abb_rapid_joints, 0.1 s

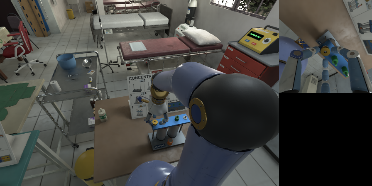R joints 49 1 44 127 0 53 64, 373 -33 208, -1 0 -100, 35 -94 0, 37, tips 0 -27 146, 22 13 146, -23 13 146. Torso joints 582. Base. Camera 20 132 761, 71 -16 -69, -23 -97 0
MoveAbsJ [49.4,0.6,43.6,127.2,-0.5,52.8,63.8], vmax, fine, tool0;
g_MoveTo 36.8;
Set_thumb [0.0,-26.7,146.5];
Set_index [22.4,13.4,146.2];
Set_middle [-23.0,12.9,146.3];
Set_torso [581.8];
Set_base [0.0,0.0,0.0];

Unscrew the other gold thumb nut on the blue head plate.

MoveAbsJ [60.1,2.0,55.2,128.5,-2.6,50.5,94.1], vmax, fine, tool0;
g_MoveTo 33.7;
Set_thumb [0.0,-23.7,146.5];
Set_index [21.8,13.0,146.1];
Set_middle [-21.1,11.9,146.3];
Set_base [0.2,-0.1,0.0];
